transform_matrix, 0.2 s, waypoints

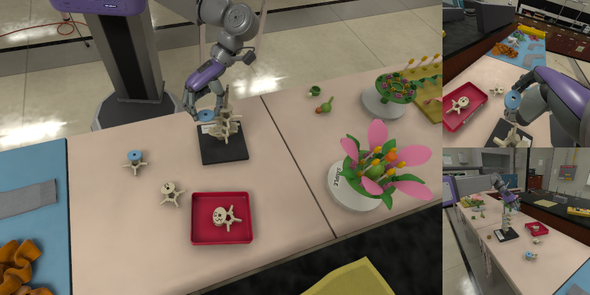R 611 463 1033, 40 12 -91, 29 -96 0, 42, tips 15 16 122, 24 73 123, 7 73 123, -8 29 65, -17 31 56. Base. Camera 1023 482 1551, -51 4 -86, -1 100 6
matrix: 0.873 0.287 0.395 0.611 0.262 -0.958 0.118 0.463 0.412 0.001 -0.911 1.033; gripper: 0.042; thumb: 0.015 0.016 0.122; index: 0.024 0.073 0.123; middle: 0.007 0.073 0.123; ring: -0.008 0.029 0.065; little: -0.017 0.031 0.056
base: 0.000 0.000 0.000

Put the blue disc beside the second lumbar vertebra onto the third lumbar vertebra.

matrix: 0.891 0.216 0.400 0.577 0.195 -0.976 0.092 0.498 0.411 -0.004 -0.912 1.069; gripper: 0.027; thumb: 0.015 0.028 0.120; index: 0.023 0.066 0.122; middle: 0.007 0.064 0.121; ring: -0.009 0.029 0.063; little: -0.017 0.031 0.057
